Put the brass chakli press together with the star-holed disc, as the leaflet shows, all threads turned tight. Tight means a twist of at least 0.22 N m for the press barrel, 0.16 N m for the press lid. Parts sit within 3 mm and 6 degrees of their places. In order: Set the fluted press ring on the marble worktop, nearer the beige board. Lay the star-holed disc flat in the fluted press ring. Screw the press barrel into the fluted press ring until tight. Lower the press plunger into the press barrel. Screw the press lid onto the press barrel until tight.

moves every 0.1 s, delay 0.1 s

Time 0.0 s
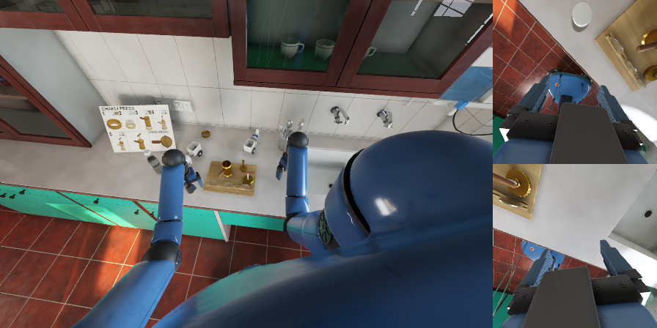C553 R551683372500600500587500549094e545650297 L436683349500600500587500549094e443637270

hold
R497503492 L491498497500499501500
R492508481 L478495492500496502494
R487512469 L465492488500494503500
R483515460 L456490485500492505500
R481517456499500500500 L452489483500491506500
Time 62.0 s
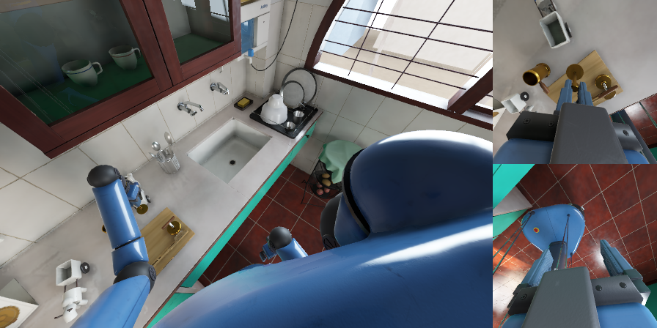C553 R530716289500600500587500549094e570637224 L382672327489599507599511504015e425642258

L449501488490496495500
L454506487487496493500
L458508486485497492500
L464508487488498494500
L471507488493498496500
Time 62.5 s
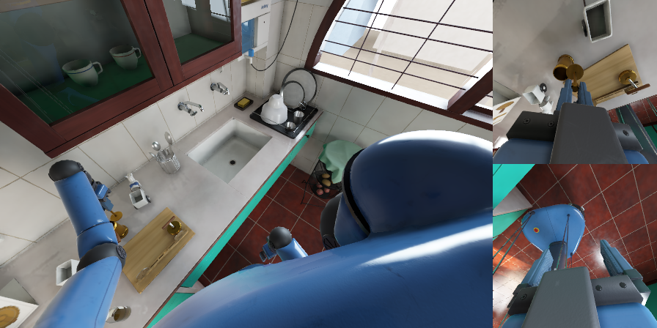C553 R530716289500600500587500549094e571637224 L354674320500599484599502511015e403623269

L483505492496499498500
L494501497499500500500
hold
hold
hold
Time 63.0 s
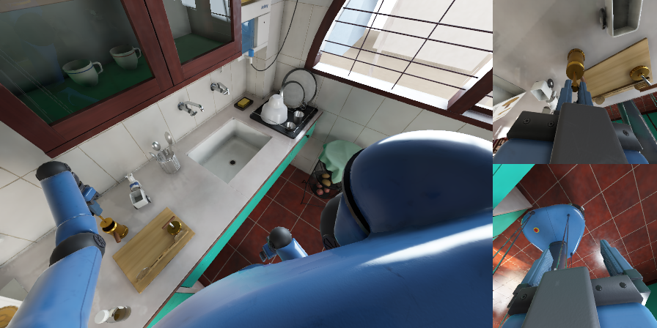C553 R530716290500600500587500549094e571637224 L347676318503598480599500512015e400619271

hold
hold
L501502495498500500500
L502504491496500500500
L502505493
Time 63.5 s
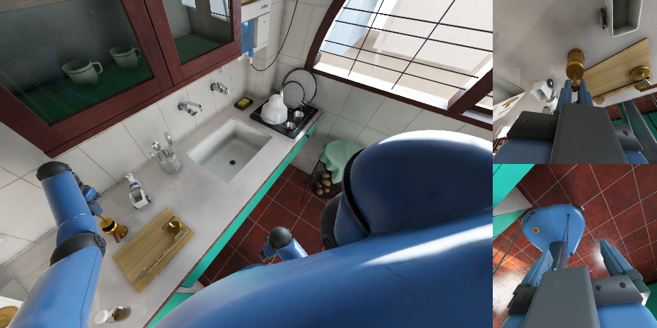C553 R530716289500600500587500549094e571637224 L348676317503598478599500512015e400619270

L501505498499500500500
L500504502
L500501505
L500499505501500500500
L500499503502500500500
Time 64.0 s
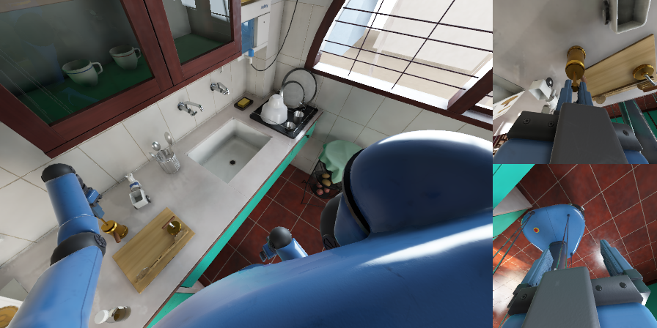C553 R530716290500600500587500549094e571637224 L348679316503597476599500512015e400619271

L500500500506500500500
L500501496509500501500
L501501493511500501500
L501501492511500501500
L501502493510500501500
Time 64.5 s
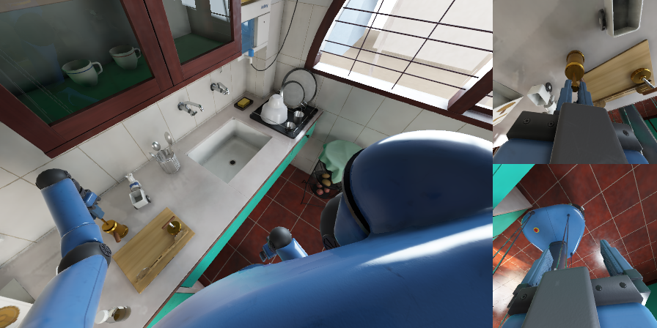C553 R530716289500600500587500549094e571637224 L348679315502599488599500512015e402626265

L501503494508500501500
L501503495
L501504497
hold
hold
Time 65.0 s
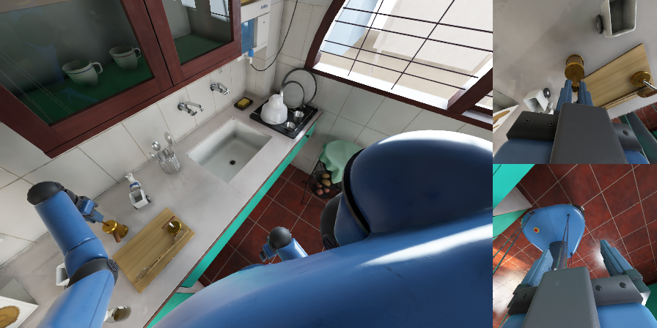C553 R530716290500600500587500549094e571637224 L348681313500600500599500511015e405633258

hold
hold
L500512498500500500509
L500524497
L500531497
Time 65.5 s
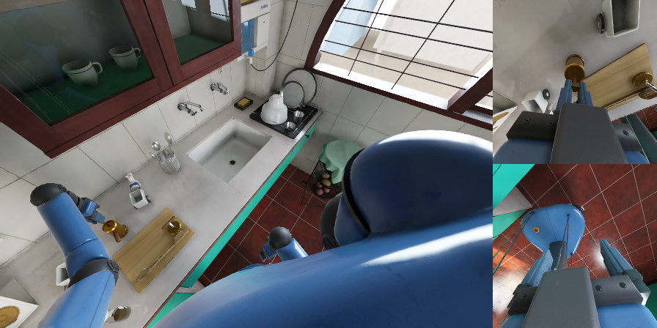C553 R530716290500600500587500549094e571637224 L348684312500600500599500511015e405633258

L500532499
L500525499
L500517499
L500514500
L500514500
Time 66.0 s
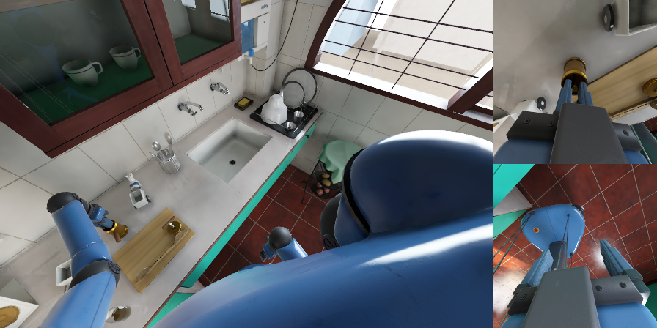C553 R530716290500600500587500549094e571637224 L348697312500600500599500511016e406634257

L500512500
L500511500
L500508500
L500505500500500500510
L500502500500500500503
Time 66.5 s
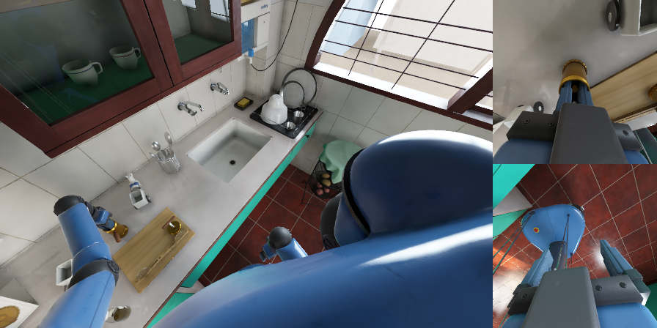C553 R530716290500600500587500549094e571637224 L348703312500600500599500511016e406633257

hold
hold
L500501500500500500497
hold
hold
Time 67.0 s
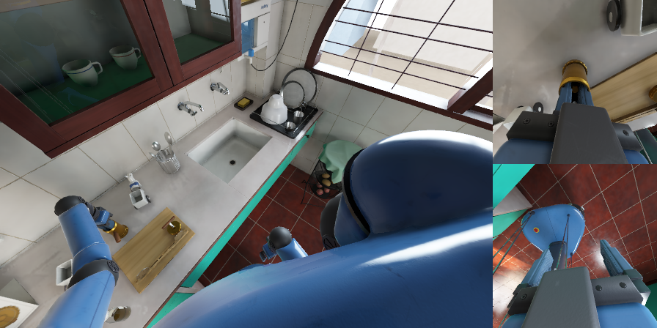C553 R530716290500600500587500549094e571637224 L348703312500600500599500511016e406633257

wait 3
L500489500500500500503
L500479500
L500477500
L500480500
L500488500
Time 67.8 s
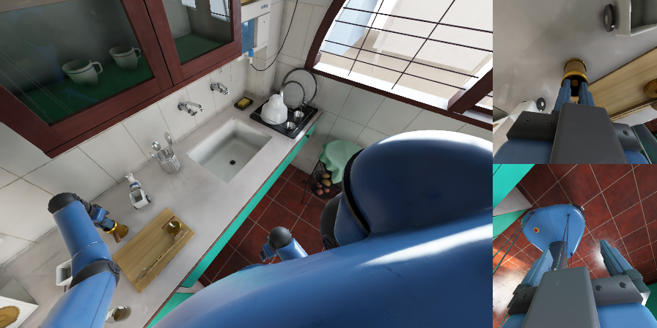C553 R530716289500600500587500549094e571637224 L348696312500600500599500511019e406634257

hold
hold
L511493501501500500540
L524486502501500501540
L537487503502500502540
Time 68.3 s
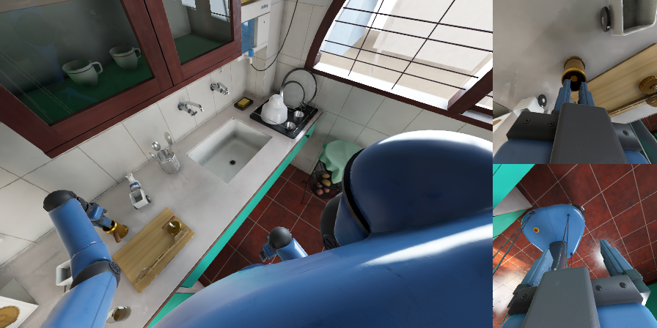C553 R530716289500600500587500549094e571637224 L350692312500600501599500511019e408635256

L546490503502500502540
L549495503501500500540
L549498503500500499540
L550501503499500499530
L550502503498500498500
